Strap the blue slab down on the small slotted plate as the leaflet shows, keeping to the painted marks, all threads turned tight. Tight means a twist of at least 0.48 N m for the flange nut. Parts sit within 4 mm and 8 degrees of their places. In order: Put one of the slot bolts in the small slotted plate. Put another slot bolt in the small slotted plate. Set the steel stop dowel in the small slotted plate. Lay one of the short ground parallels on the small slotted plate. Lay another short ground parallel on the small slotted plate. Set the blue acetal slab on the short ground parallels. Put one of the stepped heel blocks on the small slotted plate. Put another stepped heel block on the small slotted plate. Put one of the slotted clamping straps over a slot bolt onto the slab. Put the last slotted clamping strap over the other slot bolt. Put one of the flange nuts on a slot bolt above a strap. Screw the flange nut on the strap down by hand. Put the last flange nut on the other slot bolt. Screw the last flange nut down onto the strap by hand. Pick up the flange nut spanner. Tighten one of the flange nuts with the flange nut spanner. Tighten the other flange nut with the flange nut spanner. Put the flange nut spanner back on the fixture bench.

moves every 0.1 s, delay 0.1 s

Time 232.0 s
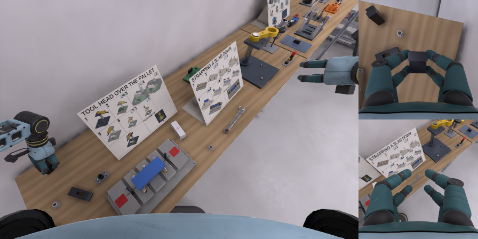C557 R594579345494564576600500507024t519480631i519520631m481520631r481480631e621567234 L363654302477589461413499549025t519520630i519479631m481479631r481520631e372565258 E500557

L539464508500462499500
L550475510500462499500
L560486512500462500500
L567493513499462500500
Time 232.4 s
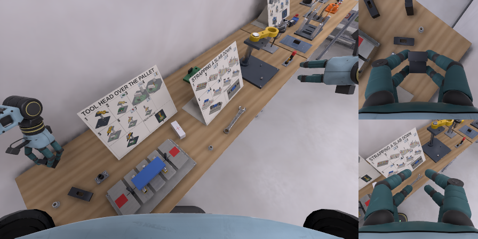C557 R594579345495564576600500507024t519480631i519520631m481520631r481480631e621567234 L377645305495589456400499509025t519520630i519479631m481479631r481520631e372565259 E500557

L571497513499462500500
L572498513499462499500e507510513
L573498513500462499500
L573498513500462499500
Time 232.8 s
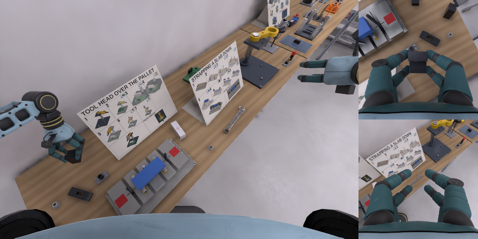C557 R594579345494564576600500507024t519480631i519520631m481520631r481480631e620567234 L400645309513589457405499468025t519520630i519479631m481479631r481520631e374568263 E500557

L573498512500462499500
L573499512500462499500
L572498512500462499500
L573498513501462499500
